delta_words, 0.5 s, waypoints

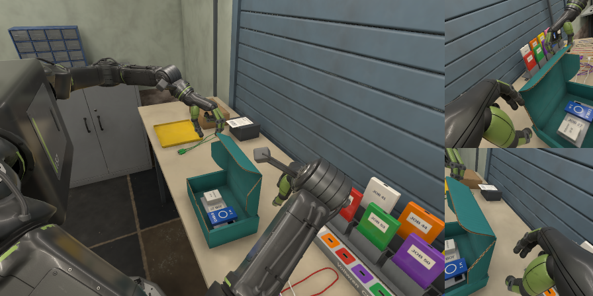R 150 401 418, -21 94 27, 46 -15 88, 40, tips 15 20 124, 24 74 125, 6 74 125, -10 40 66, -22 40 60. L -35 375 668, 19 93 -32, -96 25 15, 40, tips 15 -19 124, 24 -74 125, 7 -74 125, -10 -40 66, -22 -39 60. Base. Camera 592, 1 55 84, 100 -2 0

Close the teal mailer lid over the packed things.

R right 0 tipaway 0 close 1t500499500i500500500m500499500r500500499l500500500 L right 55 down 26 away 43 tipnear 1 cw 7 tipleft 5 close 1t500500500i500500500m500501500r500500501l501500500 B500500500
